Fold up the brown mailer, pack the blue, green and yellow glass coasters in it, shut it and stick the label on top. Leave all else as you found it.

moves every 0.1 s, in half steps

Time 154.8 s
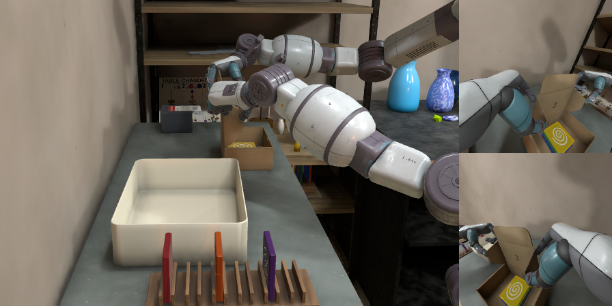C519 R497587640514567427407483466032t523522654i522593655m508554593e624569697 L499587587503567574597517481032t522479653i522407655m509446593e607595471

R501502461t499506499i500493499m500500499 L497502540t500492499i501509498m500500498
R497502467t500516497i502484497m500500497 L494502533t500482497i502517496m500501496
R495502472t501519496i503481496m500499496e494500496 L492502527t501479497i502519496
R495502478t501515497i502487497m500500496 L491502521t501483497m500500496
R495500483t501512498i501490498m500500496 L492500518t501486497i501511498m500500496
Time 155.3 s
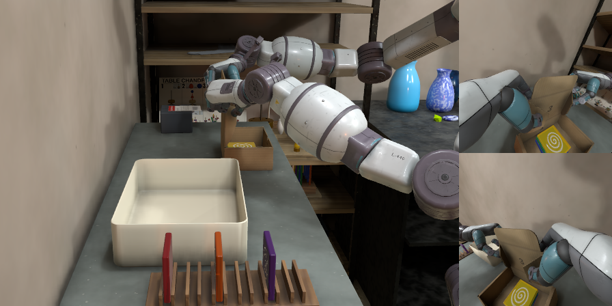C519 R496588633514567427407484467009t522536651i524578652m508554588e623570696 L497587594503567574597517481006t522462651i524425652m509446588e604595478

R497500486t501510498i501492499m500500496 L495500513t501487497i501510498m500500496e492496507
R496500491t501510498i501491499m500500496 L495500509t502488497i501510498m500500496e493496503
R497500493t502511498i501491499m500501497 L495500504t503488498i502510498m500500497
R496500495t502512498i501491498 L497502503t502488497i501510497m500499497
Rt502512497i501490497m500501499 L497502503t503486496i502511497
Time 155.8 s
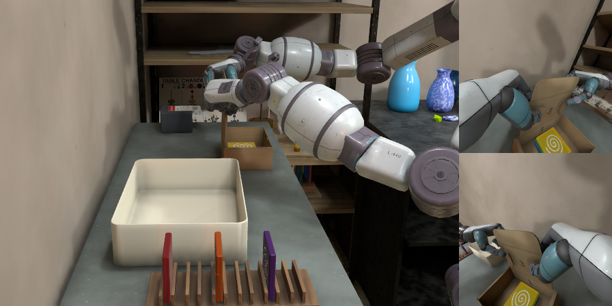C519 R494588631514567427407483467000t522545650i525570652m509554583e622570695 L496587596503567574597517481000t522456650i525432651m509446583e602595480

R498502496t502513497i502489497m500501499 L497502503t503484495i502513496m500499498
Rt502514496i502487496m500501498 Li502512496m500499497
Rt502513496m500501497 Lt502488497i501508498
Ri502488496 Lm500499498
Rm500500498 L500504504500500500500
R500504494t503516495i503485495 Lt503483495i502513496
Rt503520493i503481493 Lt504477492i504518493
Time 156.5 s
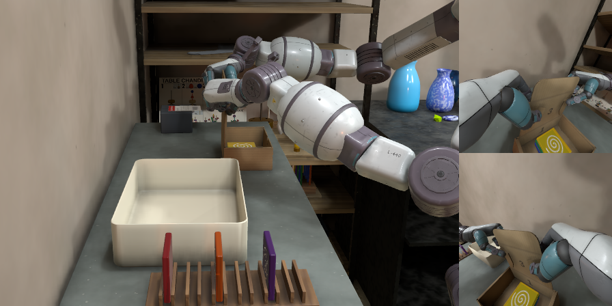C519 R494588631514567427407483467000t523545651i525569653m509556579e621570695 L495587596502567574597517482000t522456651i525432653m509444579e602595480

R500506496t504522492i504480492 L500506506t504476491i504519492
R500506494t504524491i504479491 L499506507t504474490i503521491m500500499
R499506492 L497504510
hold
Ri501478490
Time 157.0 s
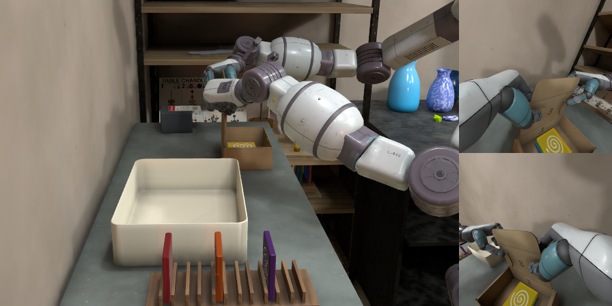C519 R494588631514567427407484467000t525545651i529569653m509555579e621570695 L495587596503567574597517482000t522456652i525433653m509444578e602594480

Li504519491
Rt500519494i497481492 Lt504480493i503515494
R502496488t497509497i491493497 L499504507t501493498i500505498
R501494493t498503499i493503501 L502498506t499500500i496499500
R499498503i500503501 L504498498t500501500
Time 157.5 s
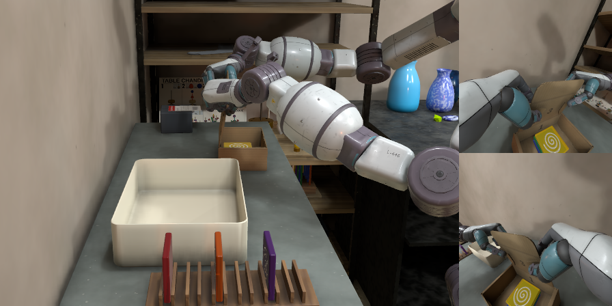C519 R494588631514567427407484467000t523541652i529568653m509555579e621570695 L495587595503567574597517482000t522457652i525432653m509444578e602594480

R499494513t502502499i501503500 L504494488t501501500i499500500
R500486532t501502499i500502500 L506488467t501501500i500500499
R505482550 L508478451497498499500
R521486556510508498500t500498500i500503500 L508452447491494495500t500504500i500498499m500500501
R535496559519518494500t499492500i499511500m500499506 L503426454483490490500t500509500i499490500m500500502
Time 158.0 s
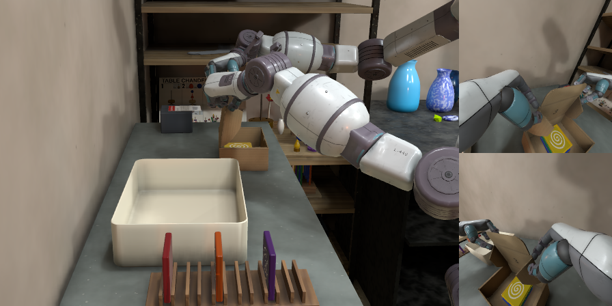C519 R496585642512570430406486470003t525541652i529574654m509555579e624567699 L496580585502570572598514484003t522460652i525429653m509444579e603592473

R542502556521520494500t497487501i495517500m500500507e564464567 L483412479478488488500t499513501i498484502m500501509
R543512547521520494500t497485501i494521500m500500507e561464559 L462412507476488488500t499513501i497483502m500501506
R537526526523522493500t498486501i494516500m500500507 L448418526476488488500t499511501i498486501m500501509
R531542502523522493500t499488501m500499506 L447424535476486488500m500500507
R531554481523520493500m500499505 L461446557475486486500
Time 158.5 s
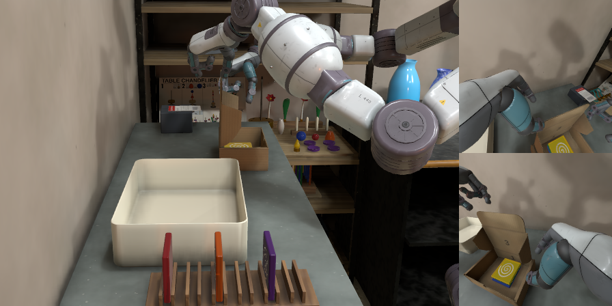C519 R506593650504583444401497488034t522521653i522597654m509554591e639559713 L486558589503583556600500495029t521477653i522408654m509446590e583573482

R529558471522518495500i499501501m500500503 L475468582473486487500m500500504
R522568469516514498500i499500501 L484488597474486489500e446432600
R513574473508508499500 L491500599477486490500
R504558483 L495510573482490494500
R500536494 L496516543488494498500
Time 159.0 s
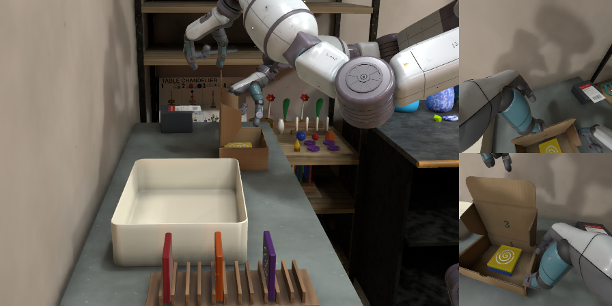C519 R510608644501588452400500497038t524518654i521597655m509554593e643563713 L483558610507592539599490506031t521478653i522407654m509446593e570557507

R501518497 L498512516495496498500
Rt497501500
Rt496501500 L497502499
hold
Rt496501499
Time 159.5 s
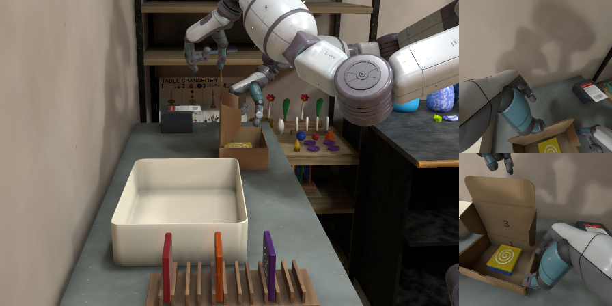C519 R510608644502588452400500497038t524518653i521598655m509554593e643563713 L483559612507592538599489508031t521478653i522407654m509446593e569556510

Rt495501499
Ri501498499
Rt494501500 L496498500
hold
Rt493501500i501498500
Rt493502500
Rt492502500
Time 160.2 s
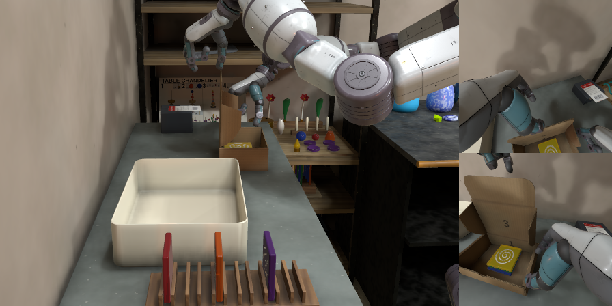C519 R510609644502588452400501498038t523518653i521598654m509554593e642563713 L483559611507592538599489508031t521478653i522407654m509446593e569556510

R500508496 L497508499500502494500
R500496496 L498524501501506482500
R493490492501502502500i501497501 L498530501501506480500
R482492492501504502500i500499500 L500526500
R481504495501506502500t504499500i500501500 L506518500
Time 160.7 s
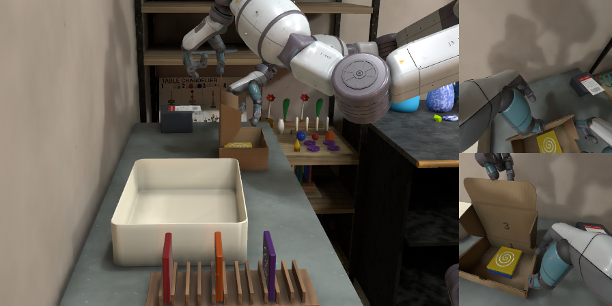C519 R508607643501588453400501499035t516520653i522596655m509554593e641563712 L483563612518591538598479504031t521478653i522407654m509446593e569556512

R490520497t505499500 L517520499500500500500
R499522498t505499500 L524522501
R501522497t504500500 L528526504t499497499
Rt504499501 L528530504
Rt503498501 L528536504t499494499
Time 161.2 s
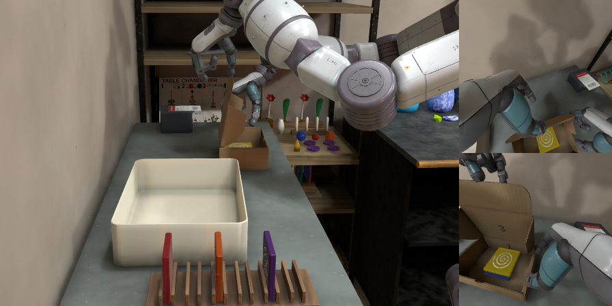C519 R507608644500588453400501501035t521520652i522597654m509554593e640564711 L490565612519590539597478504037t522484653i522407654m509446593e571560510

Rt502497501 L525538503t498490499e512526482
Rt502497501 L519540503t498487500
Rt502496501 L514544503t498484500
L514548503t497481499
Rt502495501 L516548502499498509500t498479499
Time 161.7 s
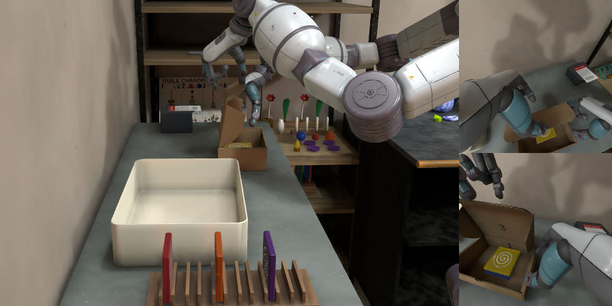C519 R507608644501588453400501500035t523520653i522596654m509554593e640564711 L497572612520590538597477504034t521481654i522407654m509446593e574566507

Rt500496501 L522538502500500515500t499485498
Rt499497501 L530538500498500522500
Ri499502501 L537540500497500525500
Rt498497501 L538546502500500526500t500498500i500499500
L534550503500500526500t499500500
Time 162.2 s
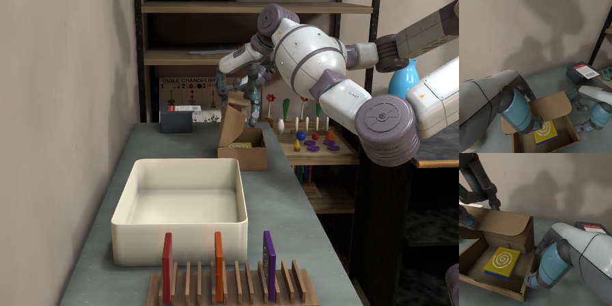C519 R507608644501588453400501500036t523519654i521597655m509554593e640564711 L505581613503593538600495504025t520470652i522404654m509446593e581577500

Ri500501500 L531554502498500527500t500502500i500501500
L530552500498500531500t500503500i500502500e538542465
Rt498497500 L529550501499500535500i500503500e541542462
L524554501500500537500t501503501i500502500e545544467
L518558501500500537500t501501501i500502500
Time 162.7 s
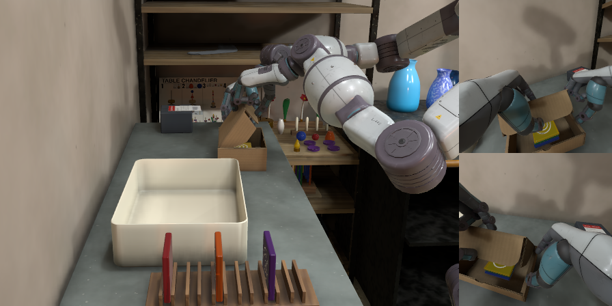C519 R507608644501588453400501500036t522520654i521598655m509554593e640564711 L513591613474590536596526504027t520474653i522406654m509447590e591587491

Rt498495500i500499500 L514558503499500535500t501502501
Rt500500499 L510542504501502528500t502501500m499499503
Rt501502499 L503522503
L496512502502500504500m499499503
hold
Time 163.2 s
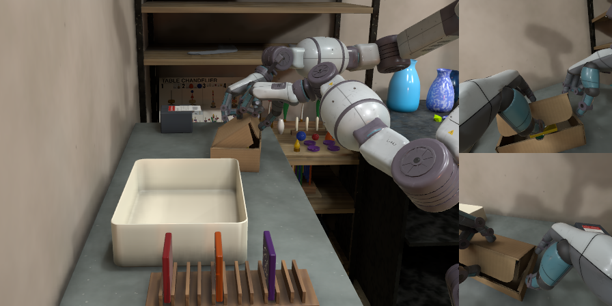C519 R507609643498588453400498501038t521518653i522597655m509554593e641564711 L515598613457583535590544504031t521478653i522407654m508446592e599594488

Lt502498500
hold
L496508500500504504500i500499500m500498502
L497510497500510511500t502498500
Ri499500500 L497510493502514514500
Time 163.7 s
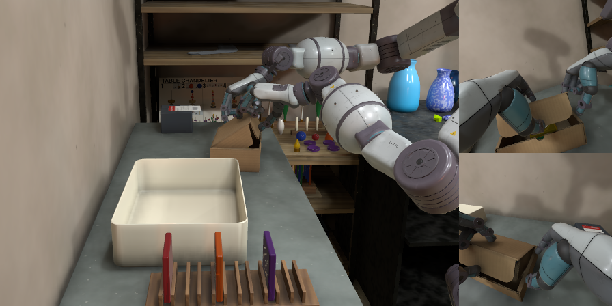C519 R507609643497588453400498501037t522518653i522597655m509554593e641564711 L515598612455581537587549500032t522478653i522406654m508445593e600594486

L495510489501514517500e509496459
L494510492501510519500t499499500i500503500m500501500e512502467
L494512496503506523500t498494499i500505499m500501498e523514482
L496514500503502523500i500505499m500501496e527522493
L494512500503500523500t497493499i500504499e525520498
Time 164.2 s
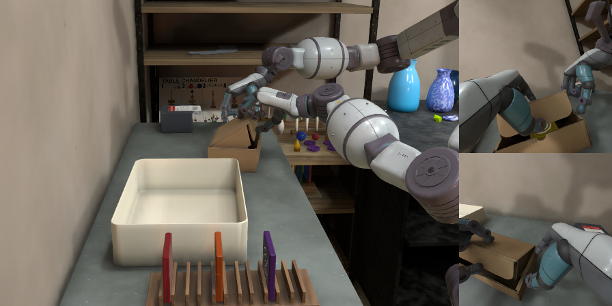C519 R507609643497588453400498501037t522519653i522597655m509554593e641564711 L514600611443571541576564495027t524476653i522411654m508445591e604596480

L494510500501500517500i500503500m500500497e520516501
Ri499500500 Le511508500
Lt498495500
L496506500501500502500i500503500
hold
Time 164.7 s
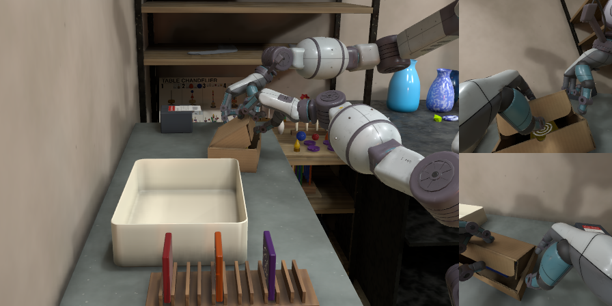C519 R507609643498588453400498501037t522519653i522597654m509554593e641564711 L514600611439567541573569496024t524473653i522412654m508445589e606598480

Lt498495499i501504500m500500499
L495506498t498496499i500503500
L498514494501504513500t499498500i500501500
L503524492502506525500t500499500m500500501
L508534493502506527500t500500501
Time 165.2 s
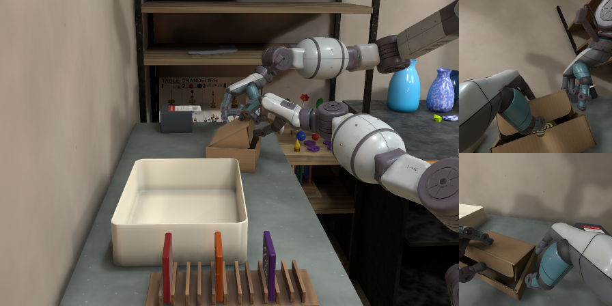C519 R507609643497588453400498501037t522519653i522597654m509554593e641564711 L515602610433560543564577494023t525472653i522412654m508445588e610601479

L506534498503502523500t499500500i500501500e536526498
L503524497500500504500t499501500i500500499e513508499
Ri499500500 L501518497497500482500t499504500i500499500e491492493
L499514498497500471500t499507500i500501499e477482490
L500514496497500467500t499508500e472476490
